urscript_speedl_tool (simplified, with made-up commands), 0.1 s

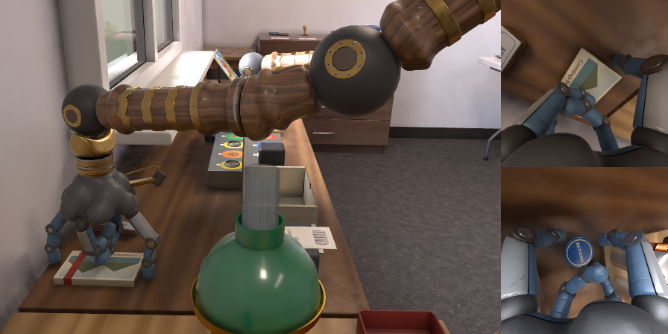R -79 476 1501, -32 86 39, 77 -1 64, 76, tips 0 -60 178, 47 0 179, -1 35 178, 26 0 113. L -250 477 725, 0 100 0, 98 0 -22, 163, tips 0 80 179, -14 0 153, 0 -102 179, 26 0 113. Base. Camera 494, 1 37 93, 100 -2 0

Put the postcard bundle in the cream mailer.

right: speedl(in_tool([0.000, 0.000, 0.000, 0.00, 0.00, 0.00]), a=5)
right: rq_move(148)
right: set_thumb([0.000, 0.000, 0.000])
right: set_index([0.000, 0.000, 0.000])
right: set_middle([0.005, 0.004, 0.010])
right: set_ring([0.000, 0.000, 0.000])
left: speedl(in_tool([0.000, 0.000, 0.000, 0.00, 0.00, 0.00]), a=5)
left: rq_move(81)
left: set_thumb([0.000, 0.000, 0.000])
left: set_index([0.000, 0.000, 0.000])
left: set_middle([0.000, 0.000, 0.000])
left: set_ring([0.000, 0.000, 0.000])
set_base([0.000, 0.000, 0.00])
